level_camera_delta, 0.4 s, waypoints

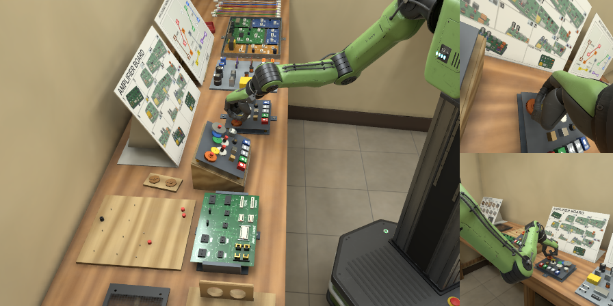R 4 862 1197, -1 100 0, -78 -1 63, 0, tips 17 41 105, 19 52 106, 7 44 74, -10 40 65. Base. Camera 894, -1 64 77, 100 2 0

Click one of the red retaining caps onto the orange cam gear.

R502508501500500499500t501505498i501492498m500500495r500500495 B500500501
